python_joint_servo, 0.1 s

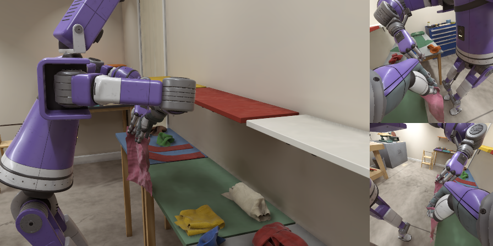R joints 105 34 -100 119 112 -47 -8, 271 42 245, -42 0 -91, 3 100 -2, 0, tips 14 41 123, 20 53 125, 4 54 124, -13 51 122. L joints 120 74 -118 120 131 -67 -51, 271 201 245, -42 0 -91, 0 100 0, 0, tips 15 -38 126, 23 -50 126, 4 -49 126, -13 -48 122. Torso joints 492. Base. Camera 17 -1287 605, 31 93 -22, 95 -32 -2
right.servo_j([1.830, 0.594, -1.744, 2.079, 1.953, -0.821, -0.135])
right.gripper.move(0.000)
right.move_thumb(0.014, 0.041, 0.123)
right.move_index(0.020, 0.053, 0.125)
right.move_middle(0.004, 0.054, 0.124)
right.move_ring(-0.013, 0.051, 0.122)
left.servo_j([2.100, 1.283, -2.060, 2.093, 2.281, -1.174, -0.890])
left.gripper.move(0.000)
left.move_thumb(0.015, -0.038, 0.126)
left.move_index(0.023, -0.050, 0.126)
left.move_middle(0.004, -0.049, 0.126)
left.move_ring(-0.013, -0.048, 0.122)
torso.move(0.492)
base.move(0.000, 0.000, 0.000)

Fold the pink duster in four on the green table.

right.servo_j([1.814, 0.586, -1.786, 2.062, 1.926, -0.785, -0.160])
right.move_thumb(0.016, 0.048, 0.120)
right.move_index(0.020, 0.048, 0.123)
right.move_middle(0.004, 0.052, 0.124)
right.move_ring(-0.012, 0.049, 0.121)
left.servo_j([2.103, 1.261, -2.130, 2.074, 2.272, -1.119, -0.939])
left.move_thumb(0.016, -0.055, 0.120)
left.move_index(0.020, -0.040, 0.122)
left.move_middle(0.005, -0.044, 0.123)
left.move_ring(-0.013, -0.047, 0.122)
torso.move(0.491)
